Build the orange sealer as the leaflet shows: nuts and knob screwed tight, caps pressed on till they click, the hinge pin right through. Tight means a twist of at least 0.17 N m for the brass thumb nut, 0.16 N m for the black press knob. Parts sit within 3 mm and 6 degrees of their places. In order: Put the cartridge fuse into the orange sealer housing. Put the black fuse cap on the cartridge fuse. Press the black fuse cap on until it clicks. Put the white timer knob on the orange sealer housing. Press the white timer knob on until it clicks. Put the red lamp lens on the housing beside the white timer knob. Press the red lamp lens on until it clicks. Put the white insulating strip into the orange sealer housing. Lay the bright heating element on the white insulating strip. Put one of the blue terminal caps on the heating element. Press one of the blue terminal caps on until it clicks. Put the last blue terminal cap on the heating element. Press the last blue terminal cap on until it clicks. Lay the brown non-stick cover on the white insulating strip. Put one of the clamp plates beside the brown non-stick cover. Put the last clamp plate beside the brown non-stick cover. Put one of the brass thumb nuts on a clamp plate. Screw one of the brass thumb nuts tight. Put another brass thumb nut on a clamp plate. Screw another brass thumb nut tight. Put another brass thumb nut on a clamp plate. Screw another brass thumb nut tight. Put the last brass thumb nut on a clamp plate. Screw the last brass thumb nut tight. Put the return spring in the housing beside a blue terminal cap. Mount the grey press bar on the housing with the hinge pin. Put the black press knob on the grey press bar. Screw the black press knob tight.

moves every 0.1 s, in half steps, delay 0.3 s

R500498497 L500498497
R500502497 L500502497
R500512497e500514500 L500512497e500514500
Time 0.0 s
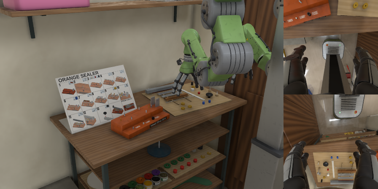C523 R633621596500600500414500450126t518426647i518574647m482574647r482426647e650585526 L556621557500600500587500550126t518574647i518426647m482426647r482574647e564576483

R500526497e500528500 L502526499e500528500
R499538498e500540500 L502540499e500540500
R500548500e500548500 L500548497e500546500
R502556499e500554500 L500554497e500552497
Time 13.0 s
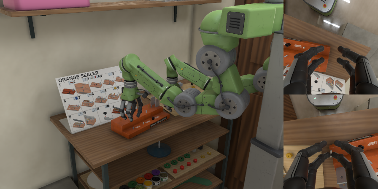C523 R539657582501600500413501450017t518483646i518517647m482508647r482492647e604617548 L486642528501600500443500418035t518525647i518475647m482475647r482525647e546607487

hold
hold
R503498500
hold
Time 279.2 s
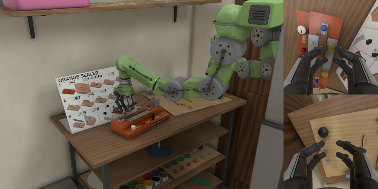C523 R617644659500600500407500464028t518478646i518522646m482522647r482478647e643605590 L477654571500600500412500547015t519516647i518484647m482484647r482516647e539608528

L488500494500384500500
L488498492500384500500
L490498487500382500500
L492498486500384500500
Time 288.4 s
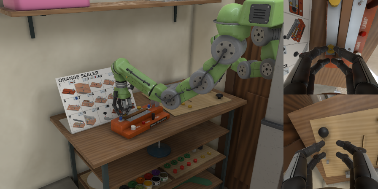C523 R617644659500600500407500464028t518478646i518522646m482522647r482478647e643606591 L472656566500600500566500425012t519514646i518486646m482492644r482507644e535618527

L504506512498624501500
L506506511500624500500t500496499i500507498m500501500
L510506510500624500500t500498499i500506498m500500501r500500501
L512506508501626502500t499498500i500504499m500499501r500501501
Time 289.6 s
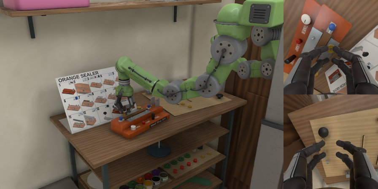C523 R617644659500600500407500464028t518478646i518522646m482522647r482478647e643606591 L476656571499600500407500536009t519511646i518486646m482489646r482510646e538612529

L508508491500576500500i500502500m500499500
L505508496500530497500
hold
L504508499500502497500
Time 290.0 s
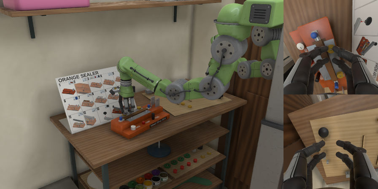C523 R617644659500600500407500464028t518478646i518522646m482522647r482478647e643606591 L478656569499600499463500593009t519511645i518486646m482488646r482512646e540611527

hold
L506500501500494497500t499504501i500499500m500498501r500502501
L504492502500482497500t499508501i500495500m500494501r500506501
L502492506502452499500t499510501i500492500m500491501r500509501
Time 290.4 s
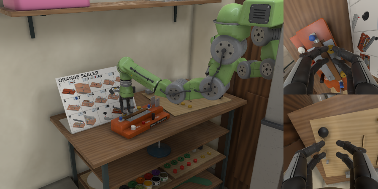C523 R617644659500600500407500464028t518478646i518522646m482522647r482478647e643606591 L478656569499600500468500595008t519510645i518486647m482487646r482512646e541610527

L498494507502420499500r500508500
L495496507502402499500t500504500
L492498506503400498500
L489498506503400498500
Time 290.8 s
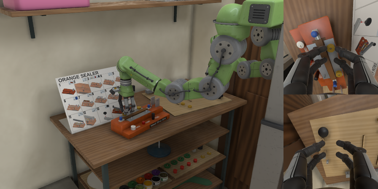C523 R617644659500600500407500464028t518478646i518522646m482522647r482478647e643606591 L478655570500600500447500585022t518519646i518481646m482481647r482518647e540610527

L488498504503400498500
L488498502503400500500
L489498499503398500500
L489498496503398500500
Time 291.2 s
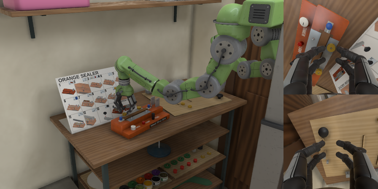C523 R617644659500600500407500464028t518478646i518522646m482522647r482478647e643606591 L476654572501600502404500528027t518521646i518479647m482478647r482521646e538612529

L489498493501400502500
L490498490501400502500
L490496490502400503500
L493498488502400503500
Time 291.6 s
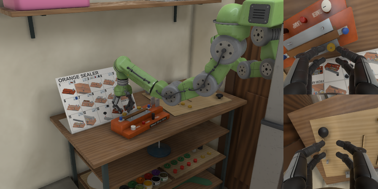C523 R617644659500600500407500464028t518478646i518522646m482522647r482478647e643606591 L473654572498600504410500457027t518521646i518479647m482478647r482522646e536614529

L494500487502406503500
L498506491501438502500
L500512497
L502514499
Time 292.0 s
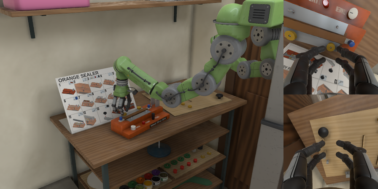C523 R617644659500600500407500464028t518478646i518522646m482522647r482478647e643606591 L471654569494600503460500408027t518521646i518479647m482478647r482522646e536616528

L502512499
hold
hold
hold
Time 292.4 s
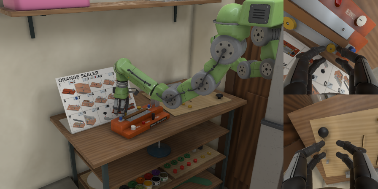C523 R617644659500600500407500464028t518478646i518522646m482522647r482478647e643606591 L471657569493600502477500403027t518521646i518479647m482478647r482522646e537617528

Lt500496500i500505500m500506499r500495500
L503498498
Lt500496500i500505500
Li500501500m500505500r500495500
Lt500501500m500504500r500495500
Li500500499m500504500
